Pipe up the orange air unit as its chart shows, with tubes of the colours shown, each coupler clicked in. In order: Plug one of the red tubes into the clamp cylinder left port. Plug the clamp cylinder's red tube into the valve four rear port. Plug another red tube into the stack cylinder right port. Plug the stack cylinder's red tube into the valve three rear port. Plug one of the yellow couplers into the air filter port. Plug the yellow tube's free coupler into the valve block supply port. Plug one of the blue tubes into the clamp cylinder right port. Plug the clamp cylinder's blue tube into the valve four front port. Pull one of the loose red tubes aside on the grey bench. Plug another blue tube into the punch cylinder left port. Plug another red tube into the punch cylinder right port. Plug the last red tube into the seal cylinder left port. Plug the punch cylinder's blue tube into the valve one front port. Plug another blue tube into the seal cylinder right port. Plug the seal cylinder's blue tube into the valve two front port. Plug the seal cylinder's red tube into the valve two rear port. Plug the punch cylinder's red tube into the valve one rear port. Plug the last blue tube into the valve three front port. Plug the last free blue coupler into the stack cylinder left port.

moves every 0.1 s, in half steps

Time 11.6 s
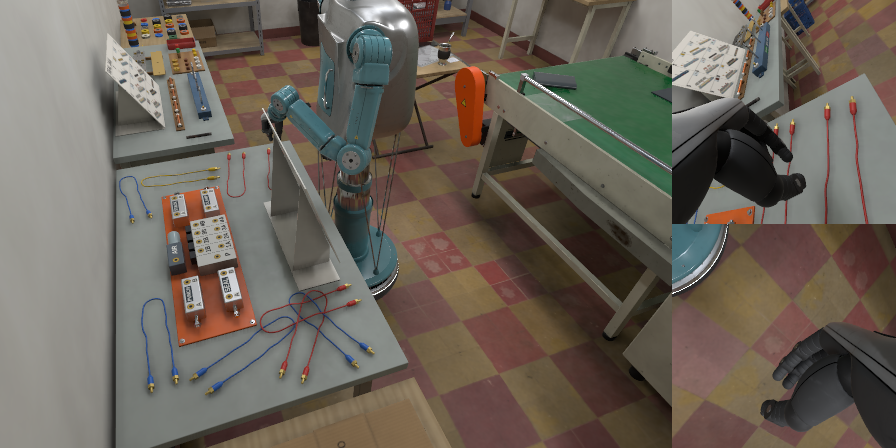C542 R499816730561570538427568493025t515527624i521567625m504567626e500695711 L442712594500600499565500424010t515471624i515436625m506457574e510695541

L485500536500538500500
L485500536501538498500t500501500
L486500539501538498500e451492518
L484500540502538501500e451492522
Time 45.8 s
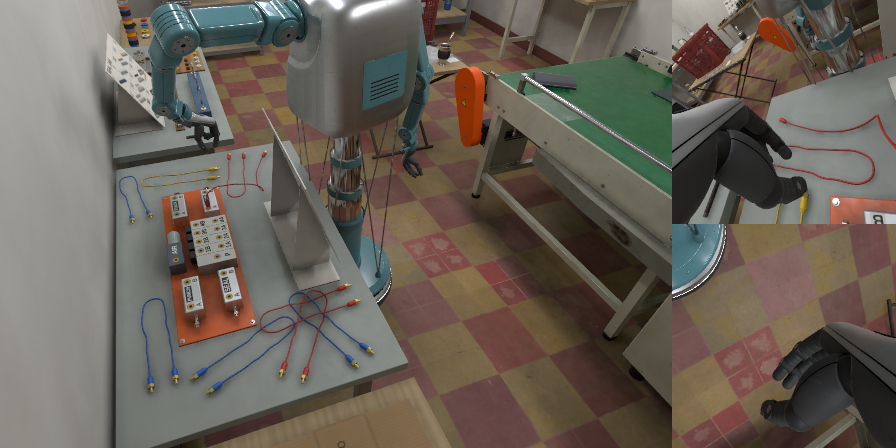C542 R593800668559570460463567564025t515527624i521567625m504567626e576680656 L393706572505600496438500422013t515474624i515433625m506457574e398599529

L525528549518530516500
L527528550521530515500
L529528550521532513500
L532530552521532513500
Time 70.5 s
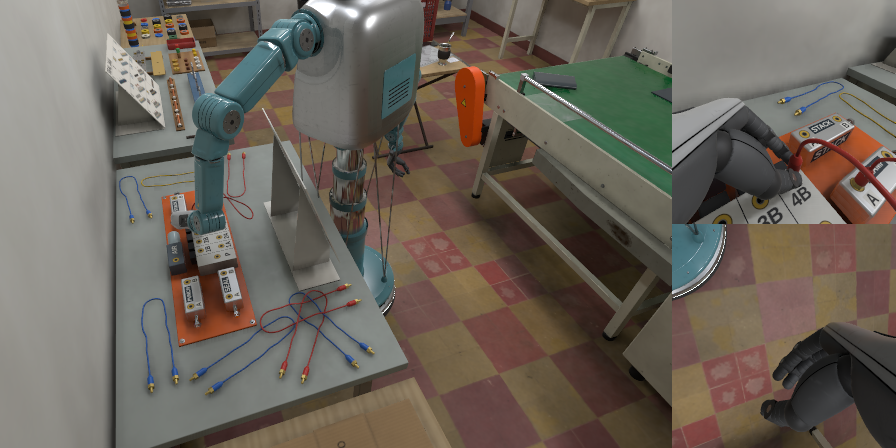C542 R578800670567570476449567553025t515527624i521567625m504567626e563680651 L388731509502567574600493503001t512466625i516442626m507455563e426633489

L500508500
L502508501
L502508501
L502508501
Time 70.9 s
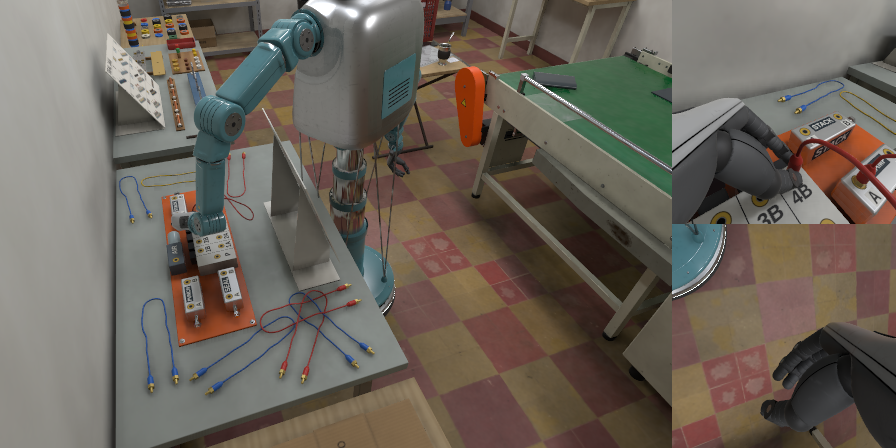C542 R578800670567570476449567553025t515527624i521567625m504567626e563680651 L388733509502567574600494503001t513466625i516442626m507455563e427635490

L502510501t502486496i502512496
L503510499t502484495i502514495
Lt501482494i502516493
L502506501t502481493i502519492
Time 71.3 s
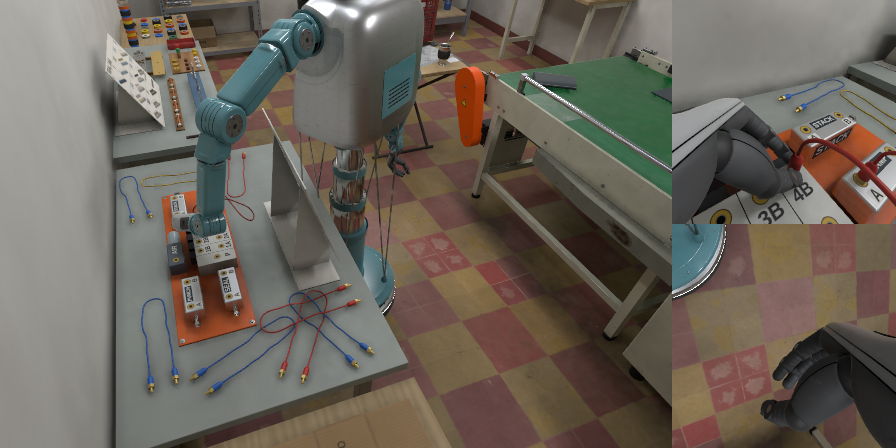C542 R578800670567570476449567553025t515527624i521567625m504567626e563680651 L388734509502567574600494503001t513465625i517443626m507455563e427636490

Lt503479492i503520491
Lt503477491i504521491
hold
hold
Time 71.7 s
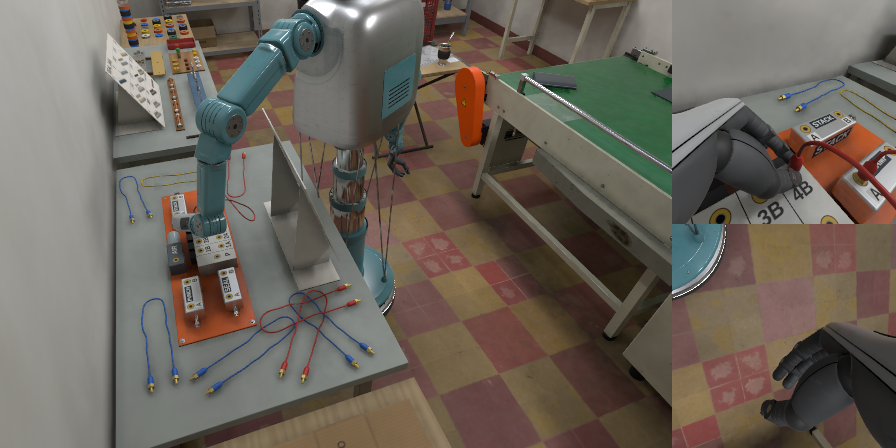C542 R578800670567570476449567553025t515527624i521567625m504567626e563680651 L388734509502567574600494503001t513465624i517443625m507455563e427636490

hold
hold
hold
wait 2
L502508501t504474489i504524489
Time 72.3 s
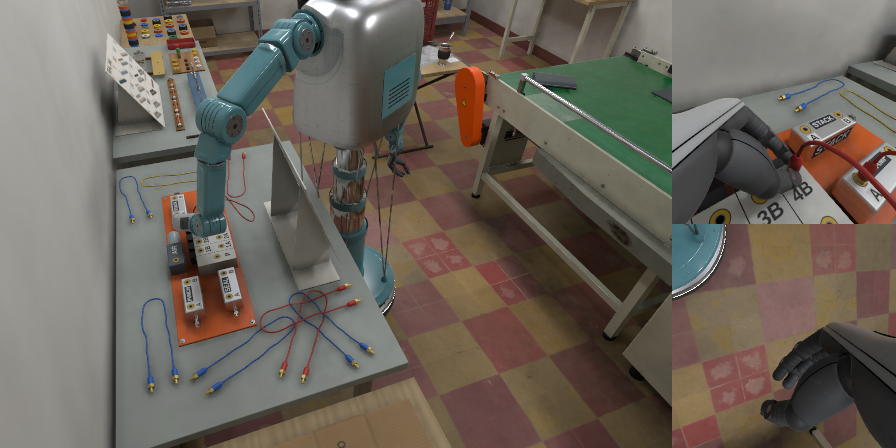C542 R578800670567570476449567553025t515527624i521567625m504567626e563680651 L388734510502567574600494503001t512465624i516443625m507455563e427636490

L500510500t506464482i507534481
L500514500t506462481i507535480
L502516501i507535479
L502518501
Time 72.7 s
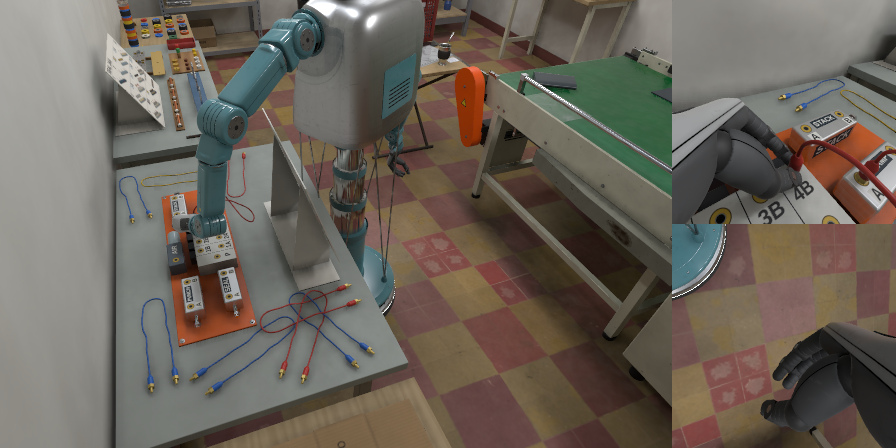C542 R578800670567570476449567553025t515527624i521567625m504567626e563680651 L388734509502567575600494503000t513465624i516444625m507455563e428638490

L501518503
hold
hold
L505510503
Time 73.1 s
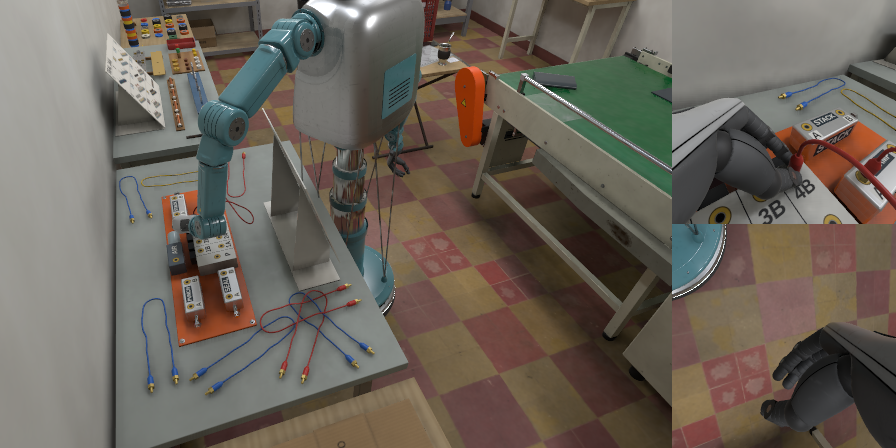C542 R578800670567570476449567553025t515527624i521567625m504567626e563680651 L387735509502567575600494503000t513465624i516444625m507455563e428639491

L506510501
hold
hold
hold
L502512501
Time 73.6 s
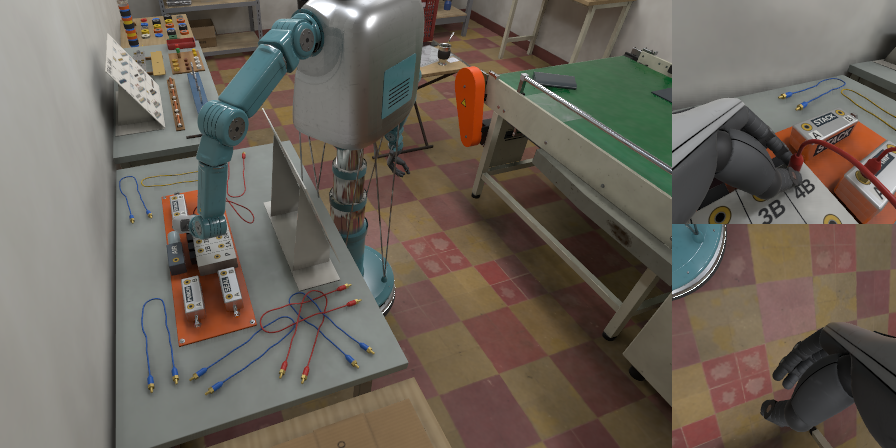C542 R578800670567570476449567553025t515527624i521567625m504567626e563680651 L388735509501567575600494504000t513465624i516444625m507455563e428639490

L501514503
hold
L503512502
L502508501
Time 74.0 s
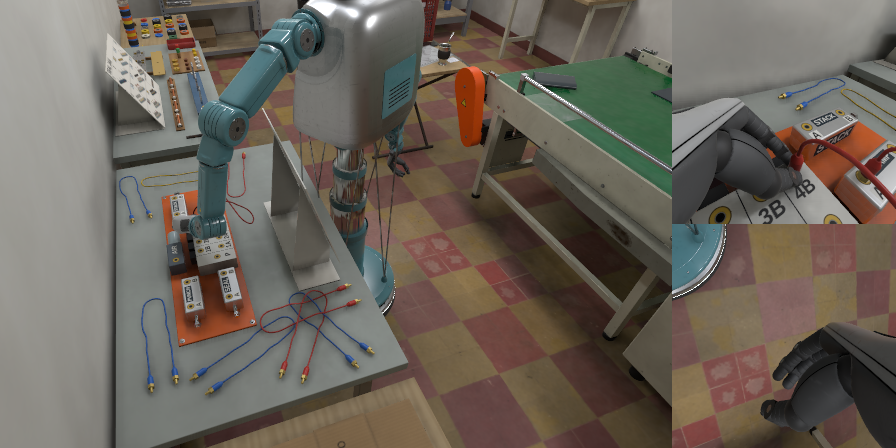C542 R578800670567570476449567553025t515527624i521567625m504567626e563680651 L387735509502567575600494503000t513465624i516444625m507455563e428639491

L500504500
L500500500
L500498500t503470487i505527486
Lt501489497i502510497
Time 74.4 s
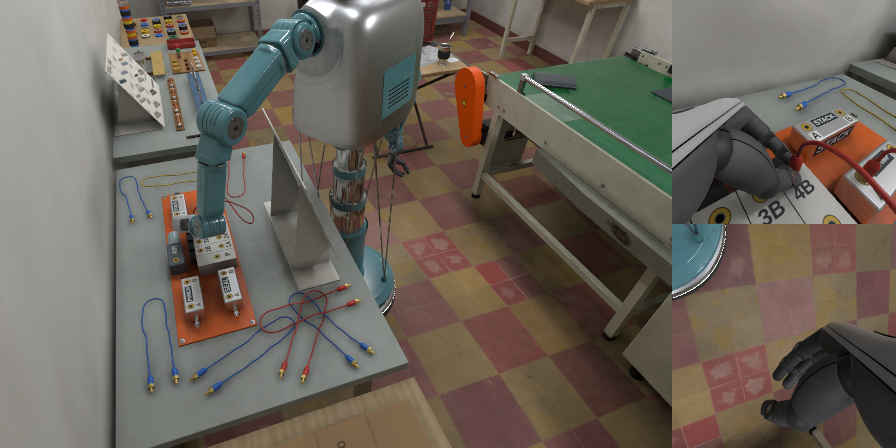C542 R578800670567570476449567553025t515527624i521567625m504567626e563681651 L387735509502567574600493504000t512465624i516444625m507455563e428638490

L498502499t501501500i500499500
Lt501501500
Lt500501500i499499500
Lt500501500i499498500
L500500500t500505499i499494499m500500502
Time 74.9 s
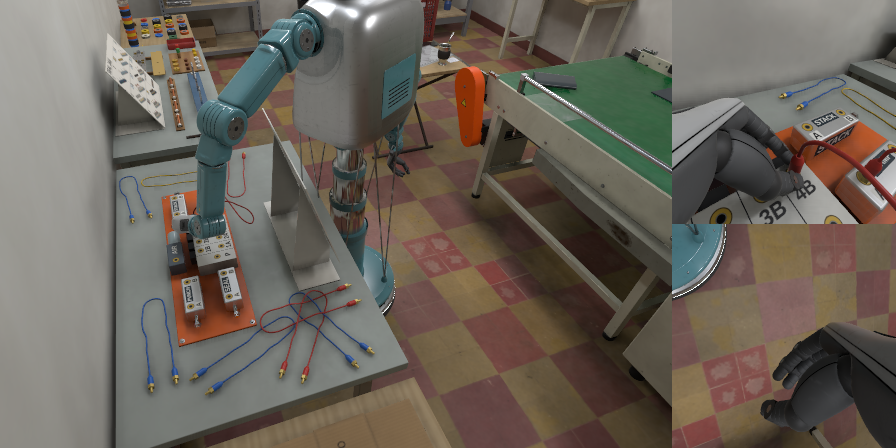C542 R578800670567570476449567553025t515527624i521567625m504567626e563680651 L387735509502567574600493503005t513468625i516441626m507455563e428638490

L501490491t502508499i500491499m500501505
L500478481t502506499i500493500m500501504
L499464467t502502500m500502505
L499452460m500502504
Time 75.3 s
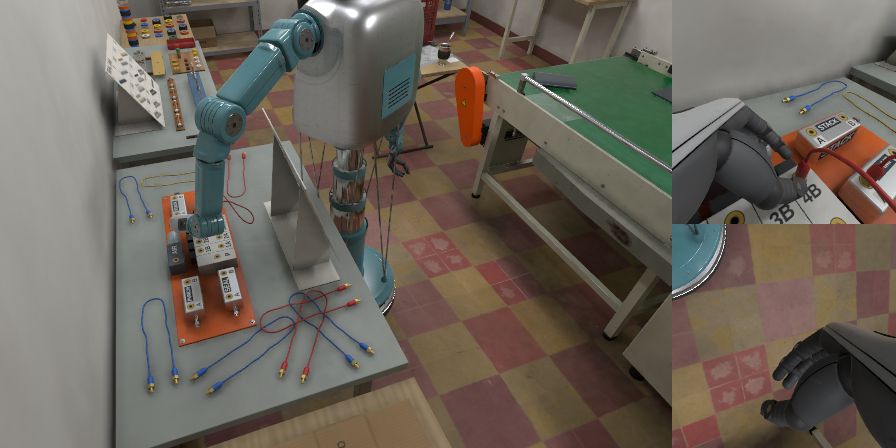C542 R578800670567570476449567553025t515527624i521567625m504567626e563680651 L387731505502567574600493503015t515475624i516433625m507457568e427634489

L500444472502504501500m500501504
L502440492500508500500t500499500
L505428508500516500500m500499502
L505418515500524500500
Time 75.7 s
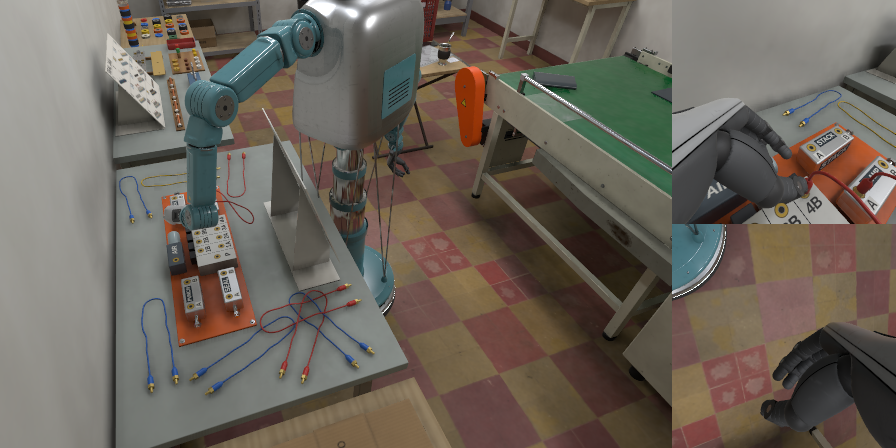C542 R578800670567570476449567553025t515527624i521567625m504567626e563680651 L388718502506567574600494498013t515474624i516433625m507458572e424622487

L508424521502530501500m500499502
L514436527501534498500
L516450531501536498500
L517462534501536498500
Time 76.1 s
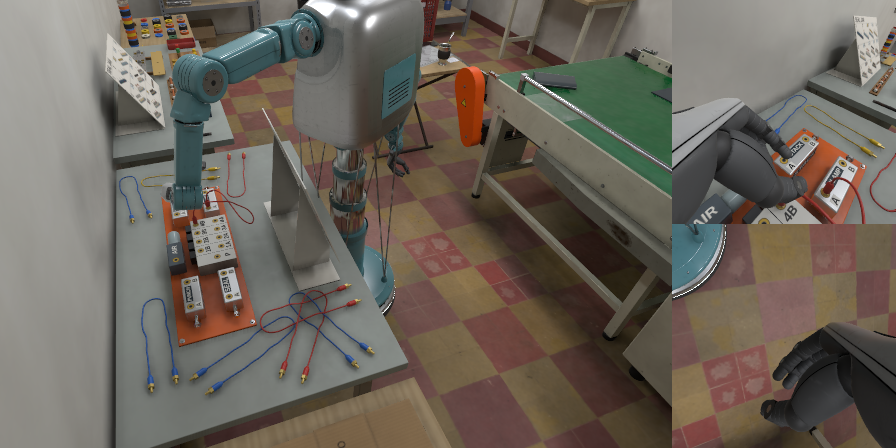C542 R578800670567570476449567553025t515527624i521567625m504567626e563680651 L391704508523567570597493475013t515474624i516433625m507457574e420609489

L519472535502534501500
L520478537502534501500
L520484540500534500500
L520490540500534500500
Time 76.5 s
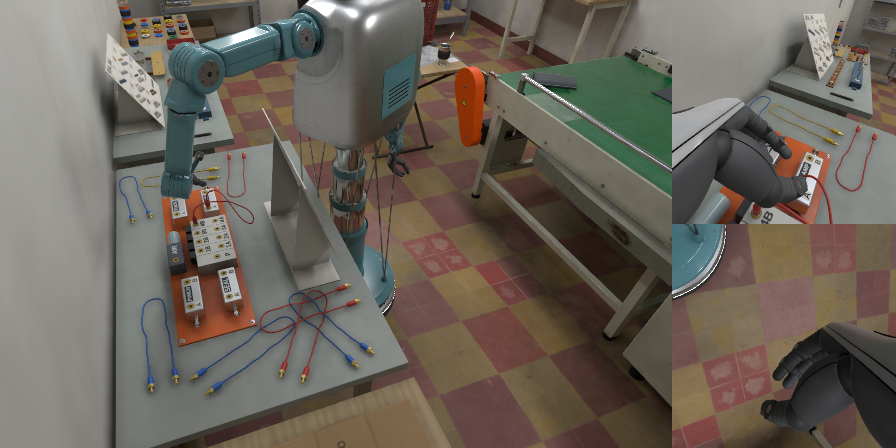C542 R578800670567570476449567553025t515527624i521567625m504567626e563680651 L396699515539567563588494452013t515474624i516433625m507457574e419604490

L518494532501526498500
L513498522501518498500
L505500510500510500500
L502500504
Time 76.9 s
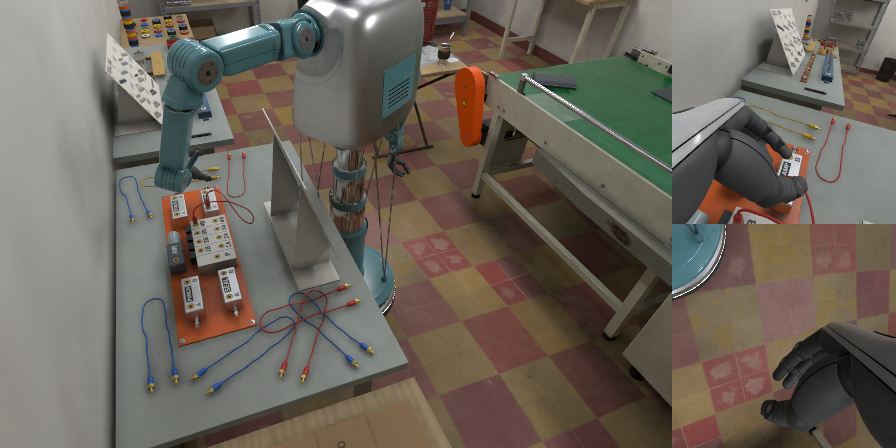C542 R578800670567570476449567553025t515527624i521567625m504567626e563680651 L399699520548567557580494440013t515474624i516433625m507457574e418603490

hold
hold
hold
B502498495
B508494481
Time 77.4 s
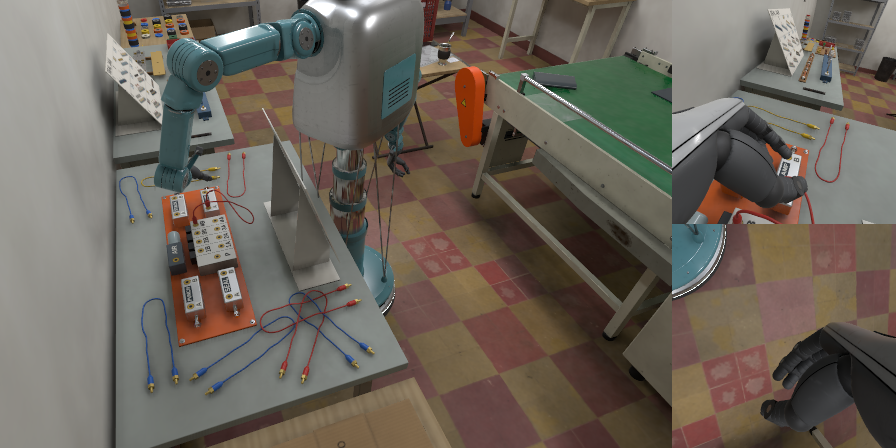C542 R578800670567570476449567553025t515527624i521567625m504567626e563680651 L399699521549567556579494439013t515474624i516433625m507457574e418603491

B516487464
B523482450
B526479442
B525480443
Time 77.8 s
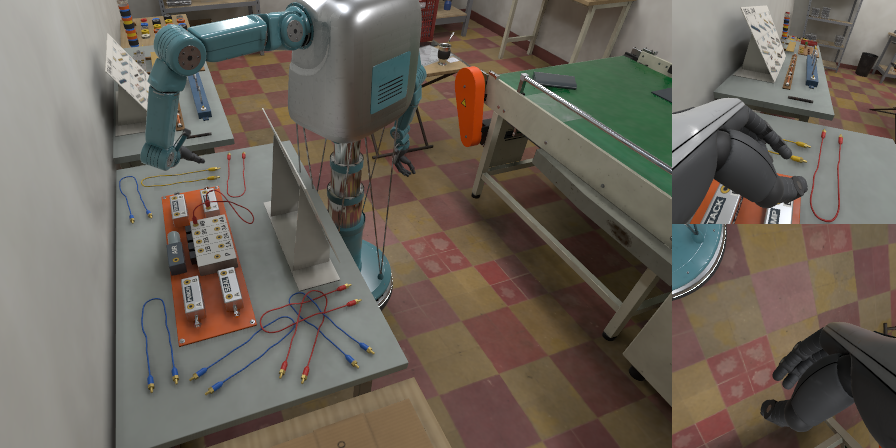C542 R586800671563570467457567560025t515527624i521567625m504567626e569680654 L387699549556567549570494429013t515474624i516433625m507457574e402603516

B520483452
B513489468
B505495487
hold
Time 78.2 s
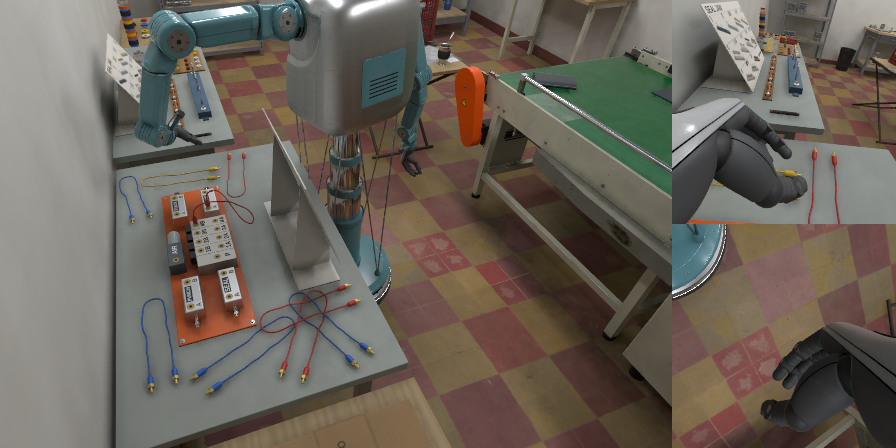C542 R592800671559570460463568564025t515527624i521567625m504567626e573680656 L382699570561567543562493422013t515474624i516433625m507457574e393603536

hold
hold
hold
L499500502
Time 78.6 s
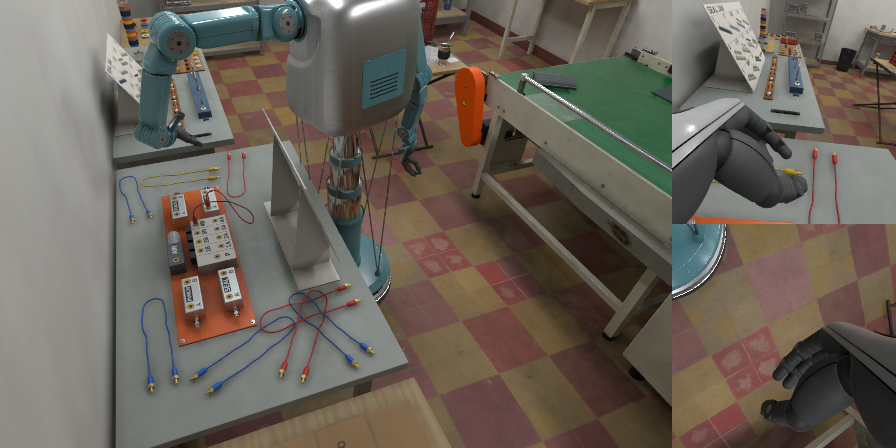C542 R592800670560570461463567564025t515527624i521567625m504567626e573680656 L382699569561567543562494422013t515474624i516433625m507457574e394603535

hold
hold
L501496498496508505500
L504494495493516510500
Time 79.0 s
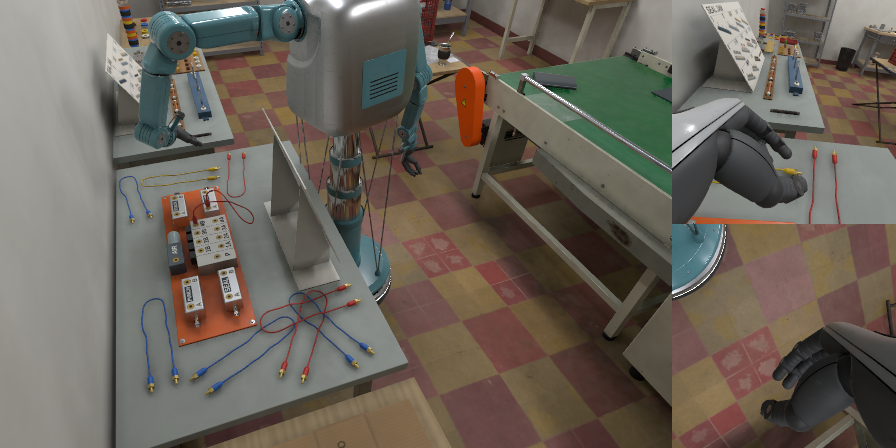C542 R592800670560570461463567564025t515527624i521567625m504567626e573680656 L382699568561568541561494421013t515474624i516433625m507457574e394602535

L507500490491522516500
L511508485490528520500
L509512484491530522500
L508514486491530522500
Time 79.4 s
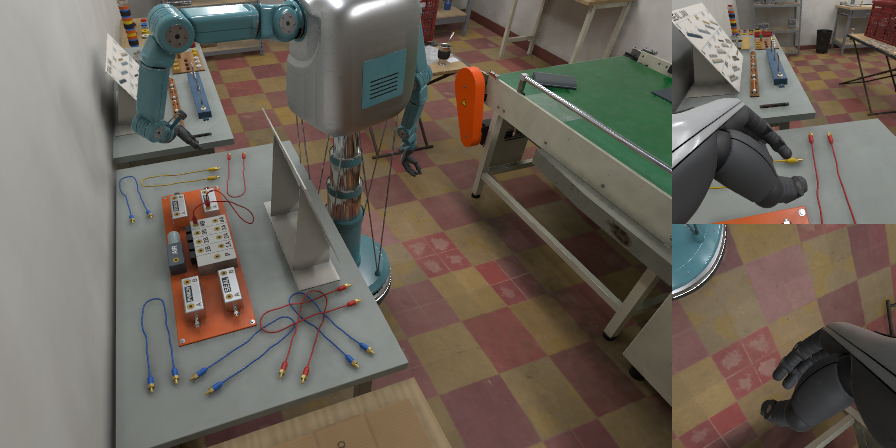C542 R592800670560570461463567564025t515527624i521567625m504567626e573680656 L384700565557578525546495411013t515474624i516433625m507457574e393599536

L510518486491530522500
L513518485493530523500
L513520485495530522500
L512522487497530524500
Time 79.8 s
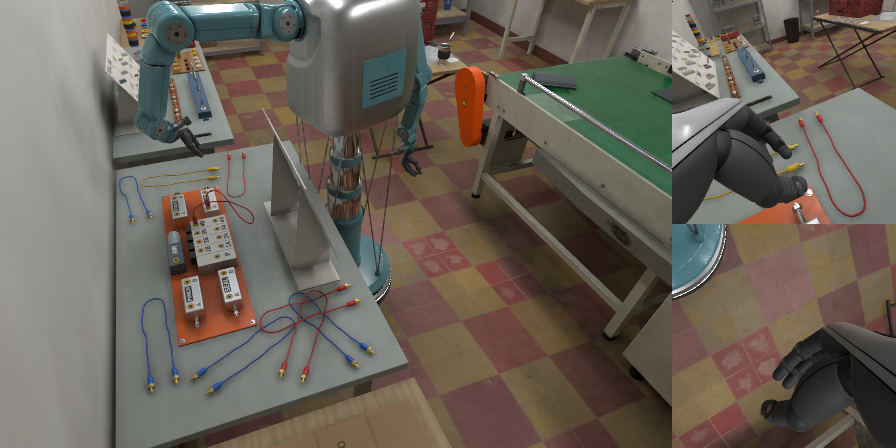C542 R592800670560570461463567564025t515527624i521567625m504567626e573680656 L386704561547588510526497404013t515474624i516433625m507457574e393598537

L514524490497530524500
L515524492499530525500
L517526493501530523500
L518526497501530523500
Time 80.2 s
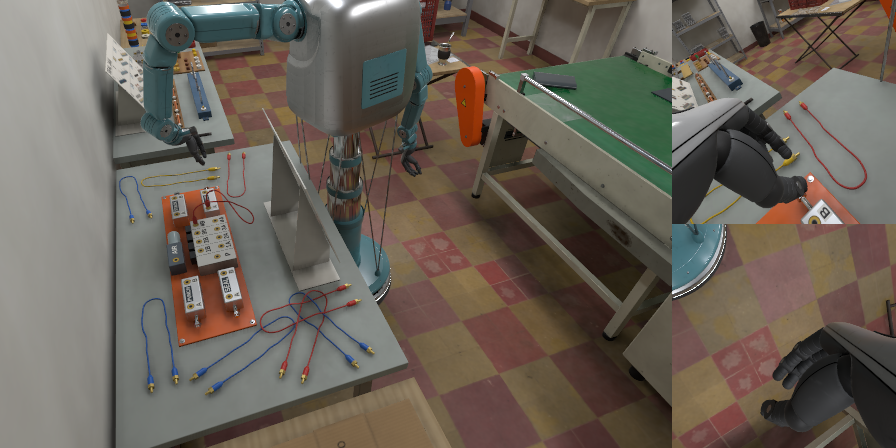C542 R592800670560570461463567564025t515527624i521567625m504567626e573680656 L389710559532595501505499400013t515474624i516433625m507457574e394598536

L516526501501530523500
L517524505503530524500
L518524510506530523500
L518522516508530523500
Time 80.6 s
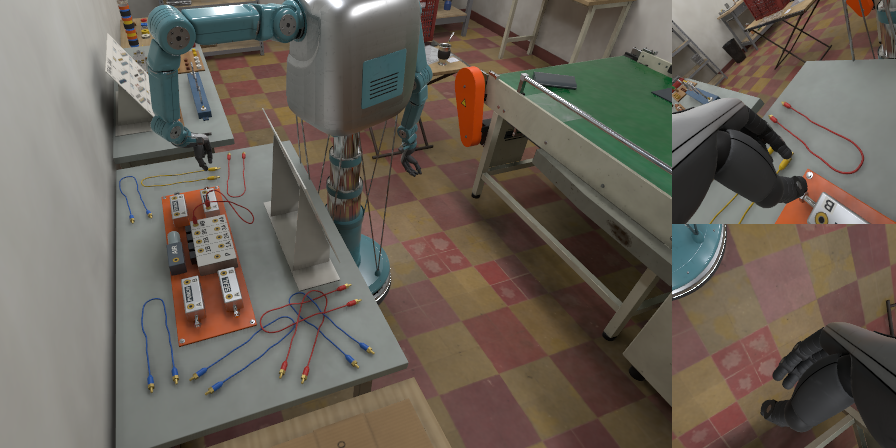C542 R592800670560570461463567564025t515527624i521567625m504567626e573680656 L391715560514599498483500401013t515474624i516433625m507457574e394600535

L519522520508530521500
L516520524510530522500
L516520530510530522500
L516518536513530521500
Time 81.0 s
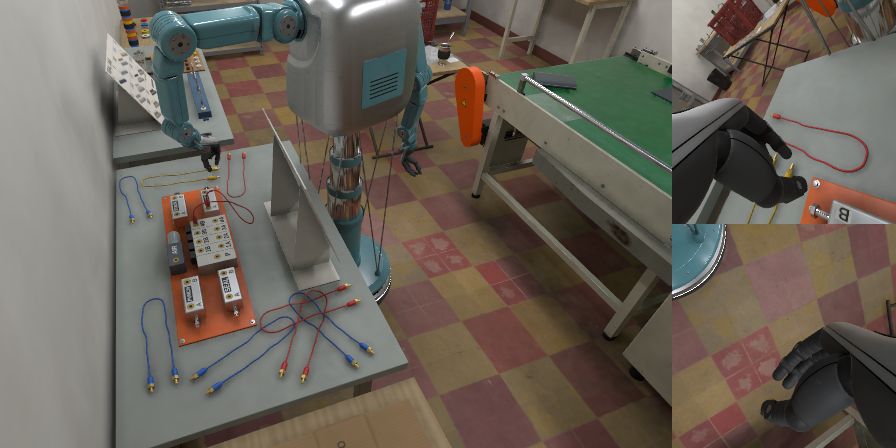C542 R592800670560570461463567564025t515527624i521567625m504567626e573680656 L394720565498600503462503408013t515474624i516433625m507457574e395603534

L517516541513530521500
L518516545515530519500
L516514549515530519500
L515514555516530517500
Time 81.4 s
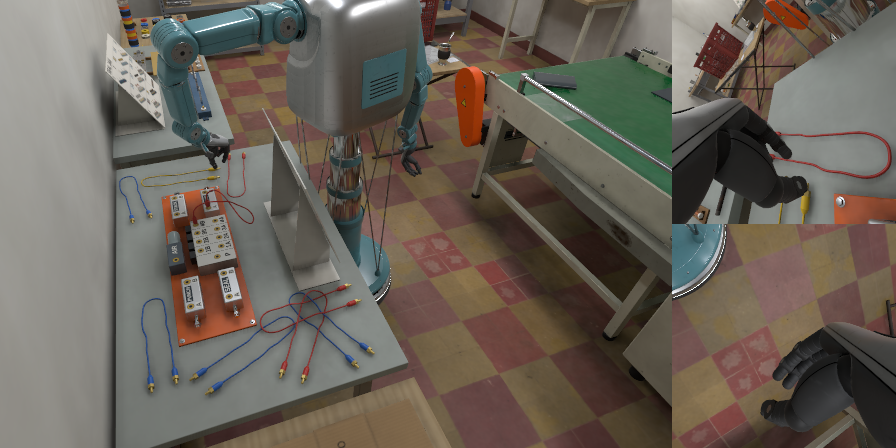C542 R592800670560570461463567564025t515527624i521567625m504567626e573680656 L397723575486598515442505419013t515474624i516433625m507457574e395608533

L514512557516530515500
L514512558518530516500
L513510560521530515500
L512512562521530515500
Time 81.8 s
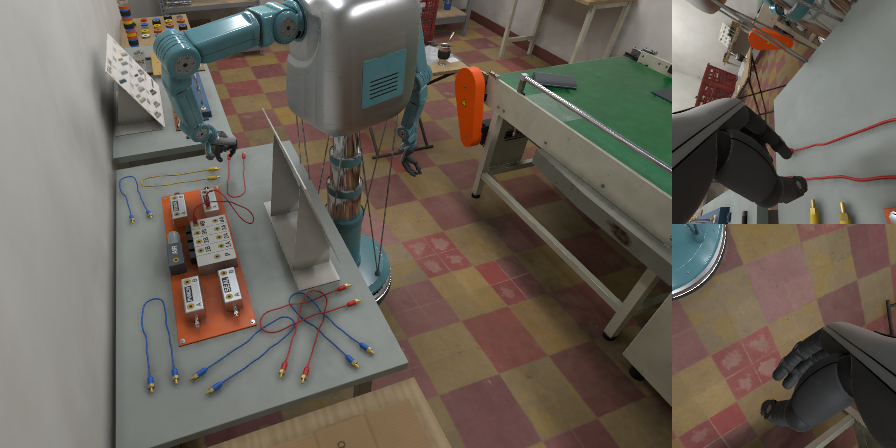C542 R592800670560570461463567564025t515527624i521567625m504567626e573680656 L400725588480593532425507434013t515474624i516433625m507457574e395615534

L510512562519530512500
L510512562520530510500
L510512562522530509500
L509514559522530509500
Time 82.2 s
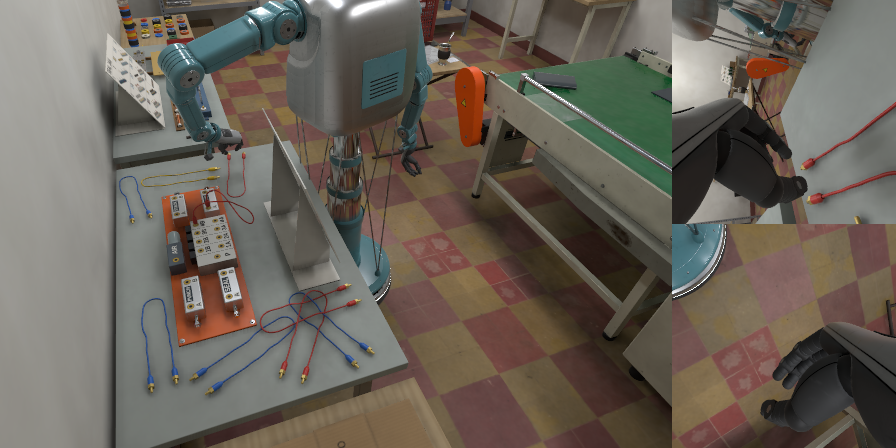C542 R592800670560570461463567564025t515527624i521567625m504567626e573680656 L402728602482585550412508454013t515474624i516433625m507457574e395625536

L508516555522530509500
L509518553523528507500
L512526558522526505500
L513536560518522503500
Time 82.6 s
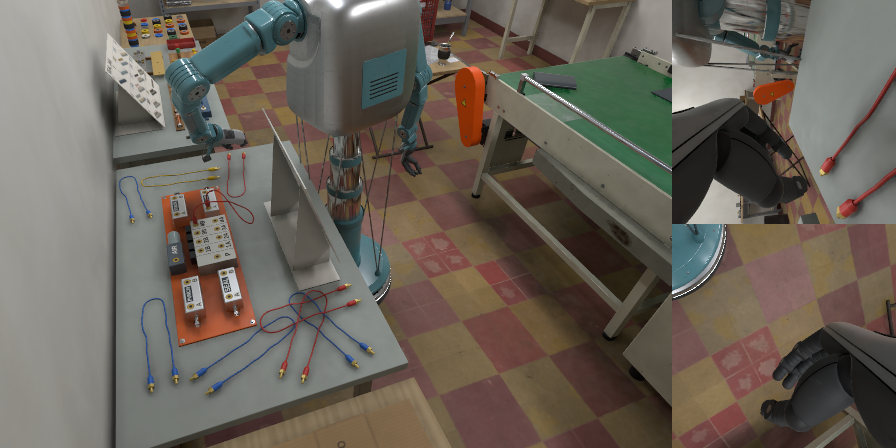C542 R592800670560570461463567564025t515527624i521567625m504567626e573680656 L405731614490575566404510474013t515474624i516433625m507457574e396637541

L513540548512516502500
L512540529506508502500
L507526512502504501500
L503510503
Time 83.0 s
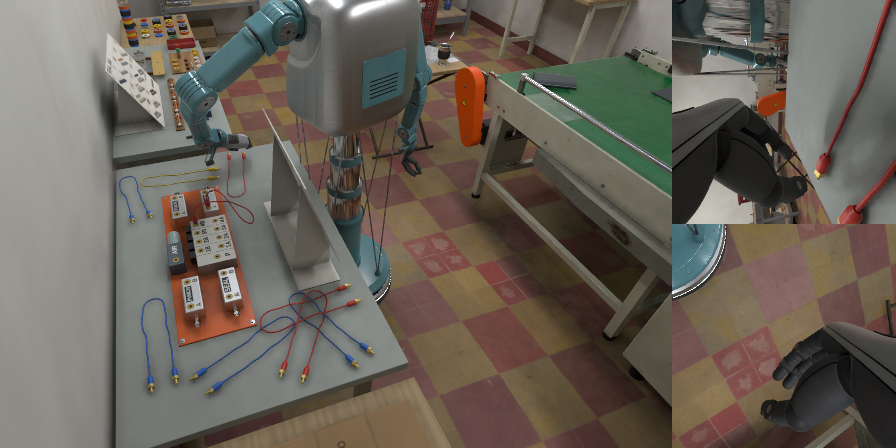C542 R592800670560570461463567564025t515527624i521567625m504567626e573680656 L407739622495570571402510483013t515474624i516433625m507457574e398647548

hold
hold
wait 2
L499514504
L500530508500502500500
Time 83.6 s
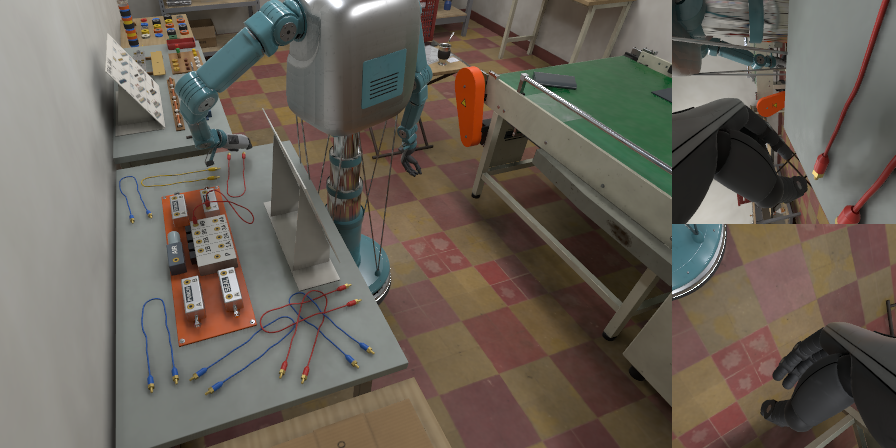C542 R592800670560570461463567564025t515527624i521567625m504567626e573680656 L407740622495570571402510483013t515474624i516433625m507457574e398648549

L499536510500504500500
L498532512
L500526508
L501518502t500498500i499502500
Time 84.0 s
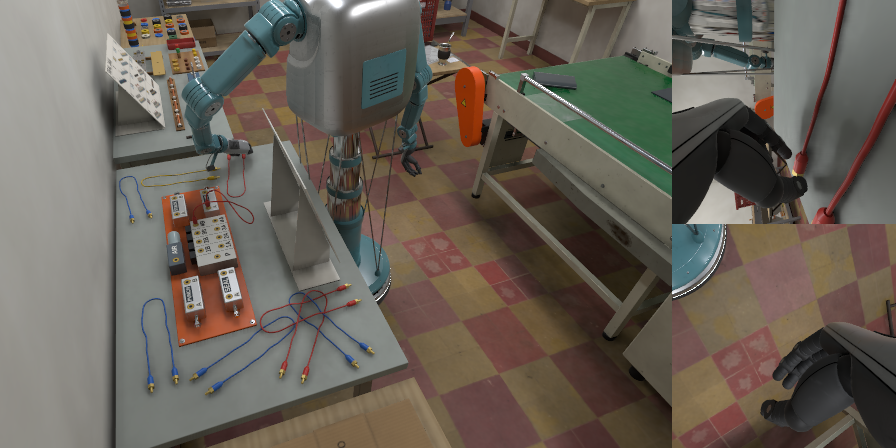C542 R592800670560570461463567564025t515527624i521567625m504567626e573680656 L407746624496570571402510485013t515474624i516433625m507457574e400654554

L500514500t500496500i500504500
L500512500t500496500i500504500
Lt501496500i500505500
Li500505500
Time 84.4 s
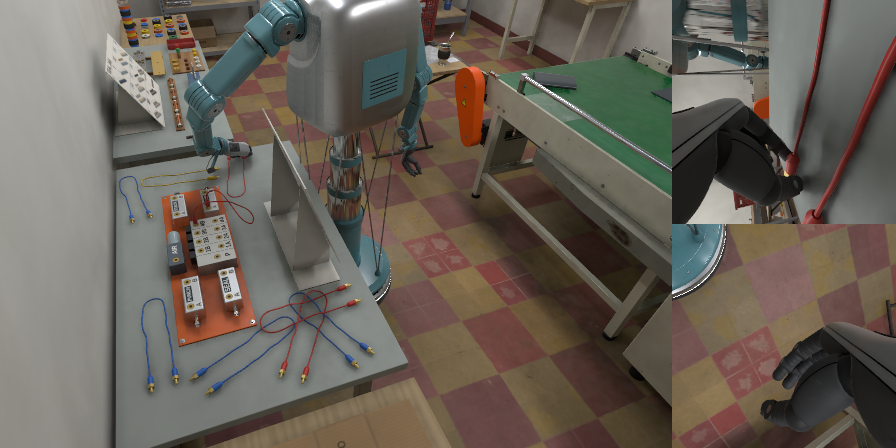C542 R592800670560570461463567564025t515527624i521567625m504567626e573680656 L407748624496570571402510485008t511470624i515437625m507457574e401655554

Lt504496500i501505500
L502504501i501505500
Lt504496500i501505500
Lt504496501i501506500
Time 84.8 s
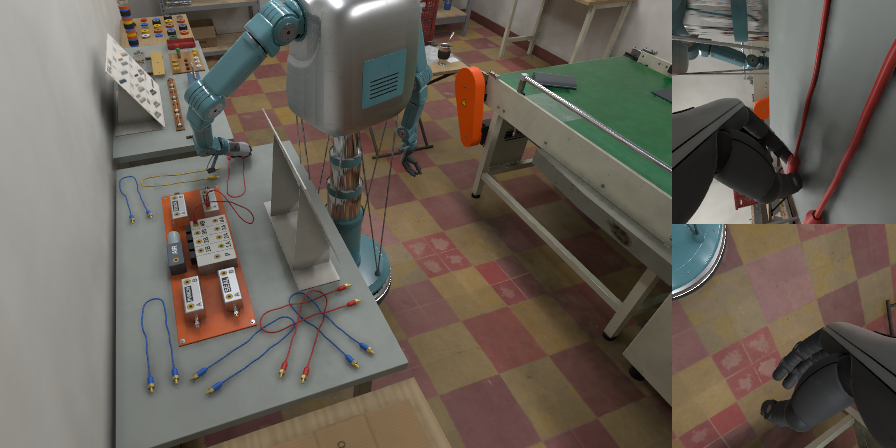C542 R592800670560570461463567564025t515527624i521567625m504567626e573680656 L407748624496570571402510485004t512468624i516441626m507457574e401655554

L500500500t504497500i501504499
L500490500t504491497i502509496m500500498
L500474500t504486495i502515494m500500497
L500458500i502513495m500500497
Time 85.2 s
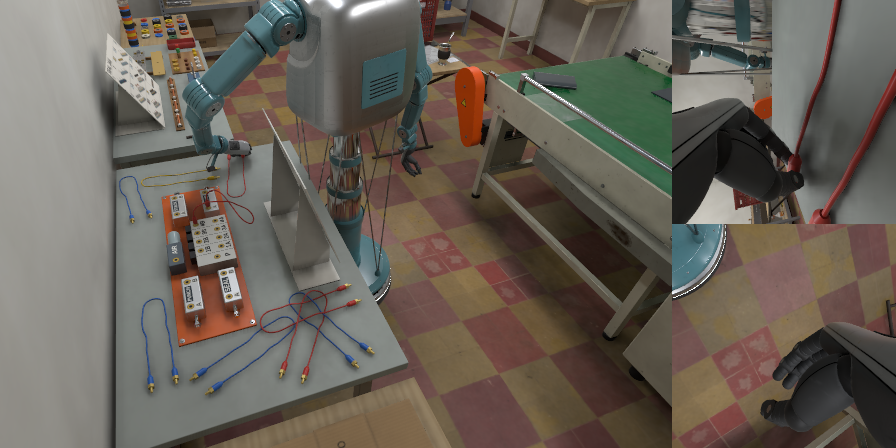C542 R592800671560570461463567564025t515527624i521567625m504567626e573681656 L407746624496571571402510485002t514467624i516444625m507457572e400653553

L500448500t501492498i501507498m500500497
L500444500t501494498i501506498m500500497
L500452500m500500497
L500466500m500500497
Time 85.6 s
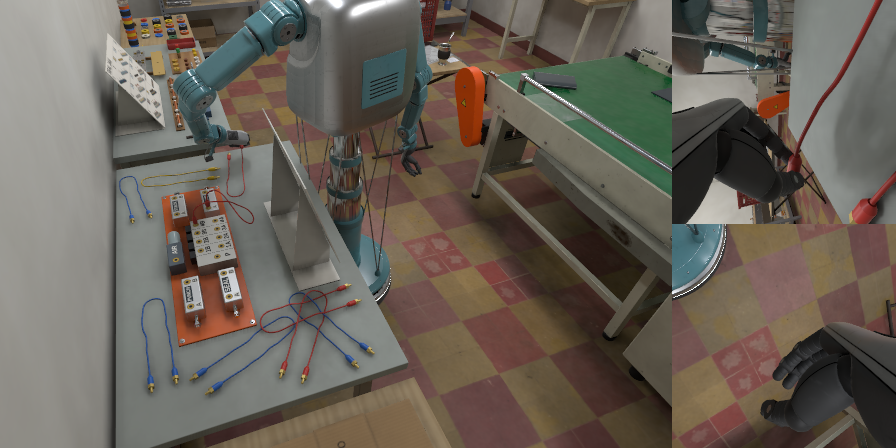C542 R592800670560570461463567564025t515527624i521567625m504567626e573680656 L407735624496571571402510485002t514468624i516443625m507457568e396645548

L499482502m500500497
hold
Lt500493498m500499498
hold
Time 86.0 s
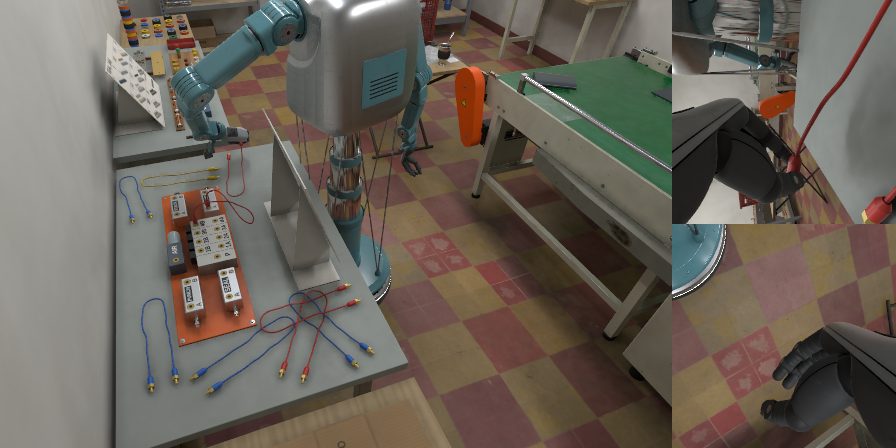C542 R592800670560570461463567564025t515527624i521567625m504567626e573680656 L407733624496571571402510485003t514468624i516444625m507456565e396643547

hold
hold
L495498494496492499500
L488494486490482499500
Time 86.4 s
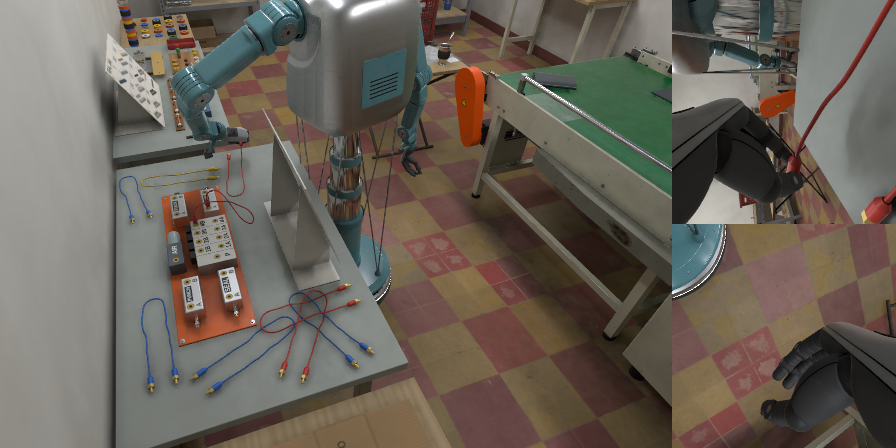C542 R592800670560570461463567564025t515527624i521567625m504567626e573680656 L407733624495571570402510483003t513468624i516444625m507455565e396643547

L475488472486474498500
L464484460482468497500
L462486459483466495500
L465488464483466493500
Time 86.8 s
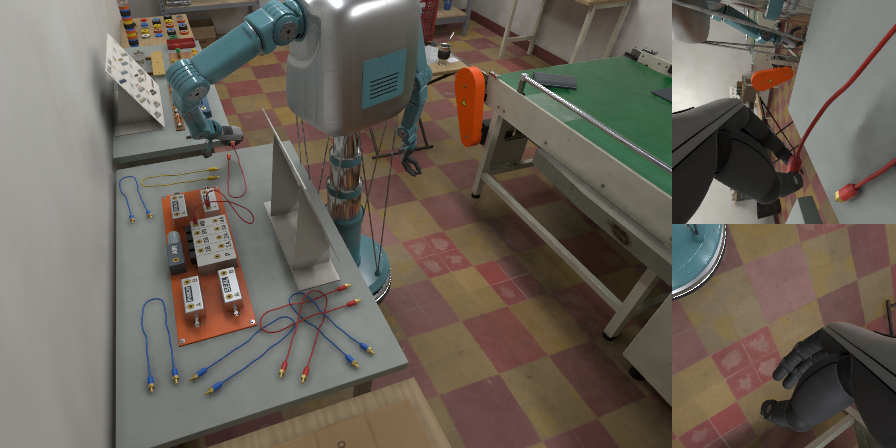C542 R592800670560570461463567564025t515527624i521567625m504567626e573680656 L400730616483579559408509461003t513468624i516444625m507455565e395635541

L467488465484466491500
L465488464484464491500
L462488459482464490500
L460488459485466489500
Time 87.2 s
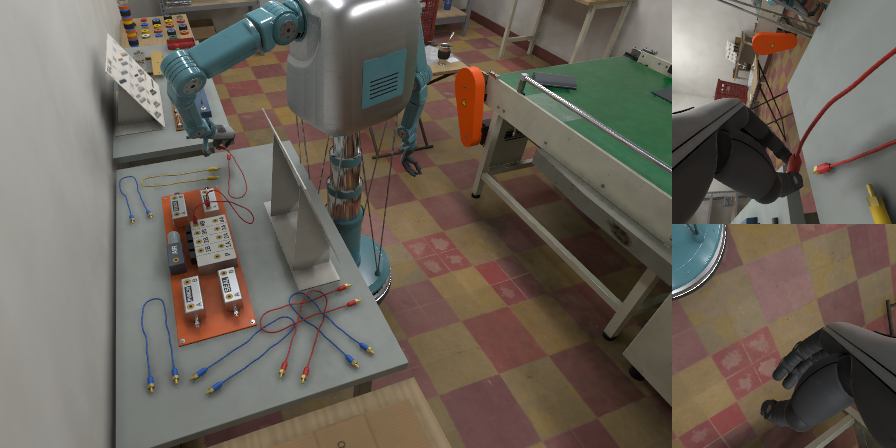C542 R592800670560570461463567564025t515527624i521567625m504567626e573680656 L392728608475587543422509438003t513468624i516444625m507455565e395627538

L458488458485466487500
L457490456485466487500
L456488453487464488500
L456488453488464486500
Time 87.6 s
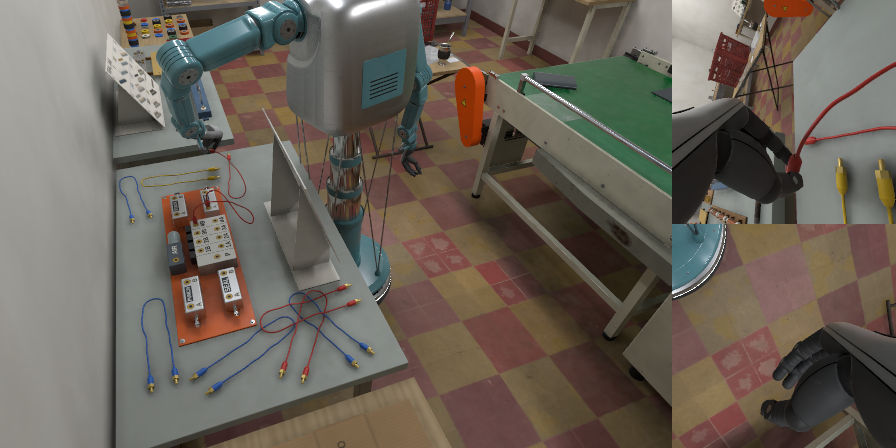C542 R592800670560570461463567564025t515527624i521567625m504567626e573680656 L383726598475593527441508420003t513468624i516443625m507455565e394620536

L456488453490466484500
L456490451490466484500
L456490451490464484500
L458490452491464483500
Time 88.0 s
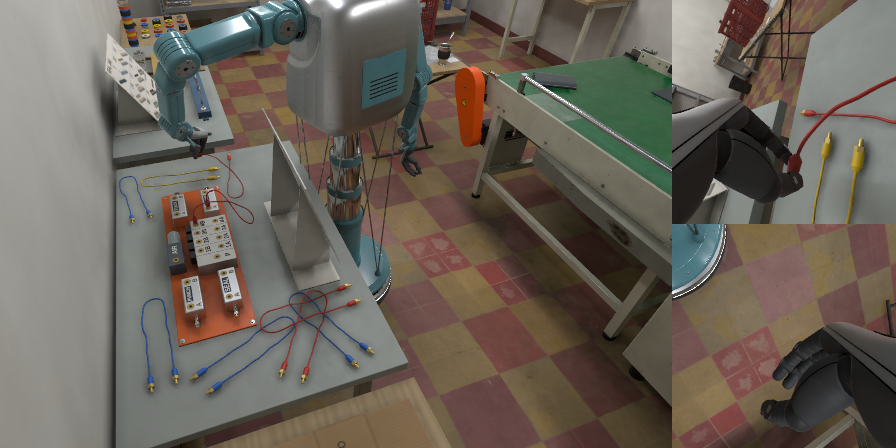C542 R592800670560570461463567564025t515527624i521567625m504567626e573680656 L374724587481597514464507407003t513468624i516443625m507455565e394615535

L458490452493466481500t500493498m500500499
L460492452495466482500
L461492450495466482500
L465492452497464482500
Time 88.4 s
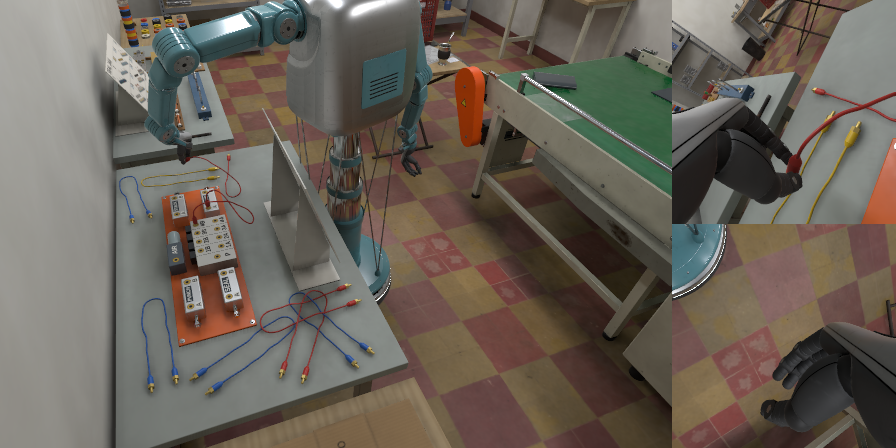C542 R592800670560570461463567564025t515527624i521567625m504567626e573680656 L366722577492599507490506401003t512468624i516443625m507455564e394613534

L466494454497464482500
L469494457500466481500
L471496458501466482500
L475496459501464482500
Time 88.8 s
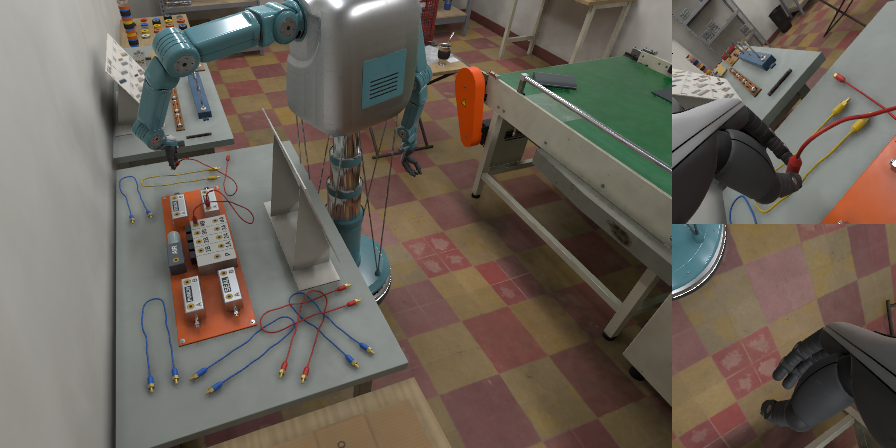C542 R592800670560570461463567564025t515527624i521567625m504567626e573680656 L360721567504600506516505401003t512468624i516443625m507455564e394613534

L477496459501464482500
L481498461503466482500
L484500464505466483500
L486500464508466481500
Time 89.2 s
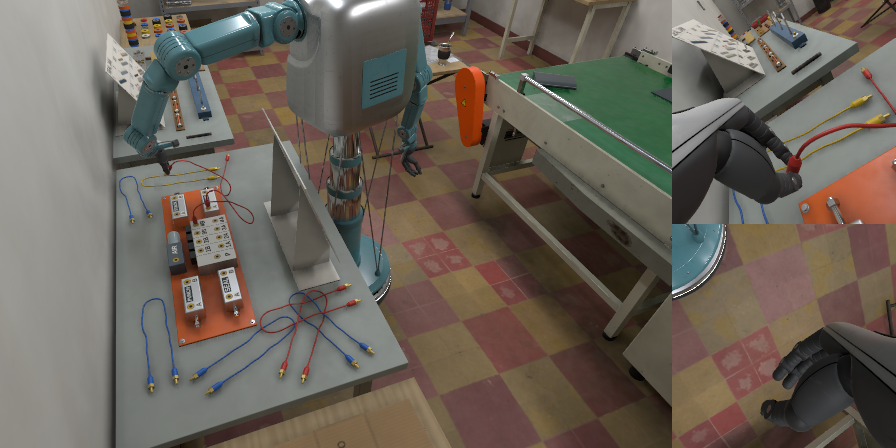C542 R592800670560570461463567564025t515527624i521567625m504567626e573680656 L356720559515598511541503409003t512467624i516443625m507455564e395616534

L490500465508466481500
L491500468509464484500
L494502471509464484500
L498504472511466485500
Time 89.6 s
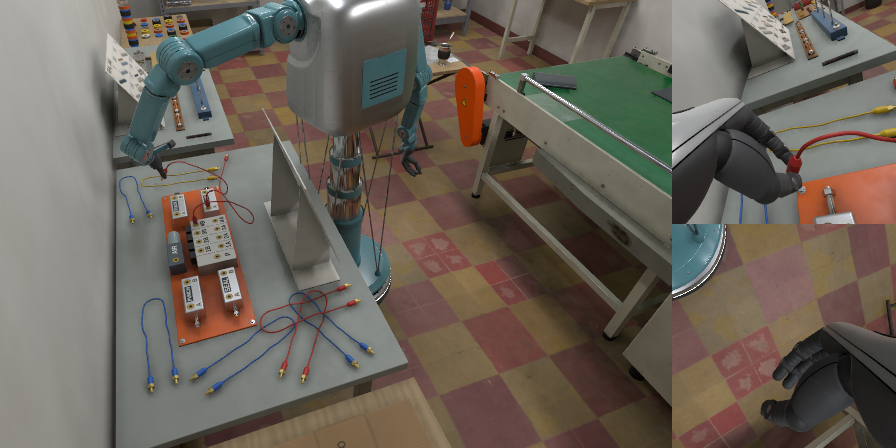C542 R592800670560570461463567564025t515527624i521567625m504567626e573680656 L355720553524595522563502423003t512467624i516443625m507455564e396619533

L500504473510466486500
L501504475512464487500
L505504478514464488500
L506506479516466488500
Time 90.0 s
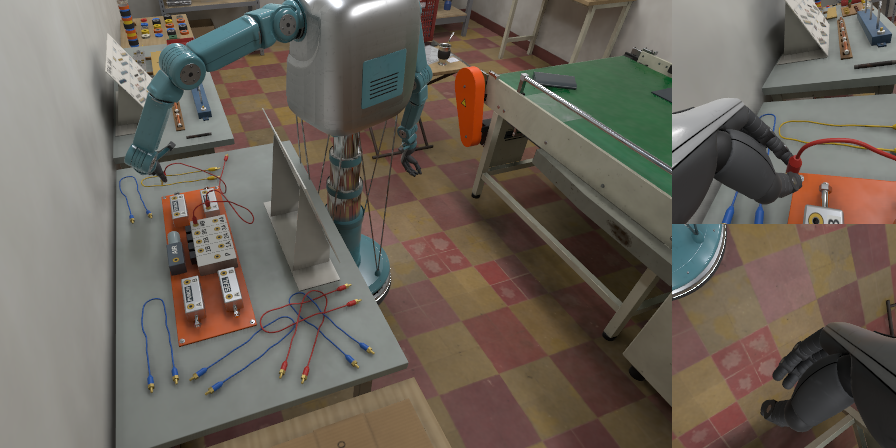C542 R592800670560570461463567564025t515527624i521567625m504567626e573680656 L355721548525589537581501441003t512467624i516444625m507455564e397622532

L506506481516466490500
L507506483516466490500
L509506484516464490500
L510508486517464493500
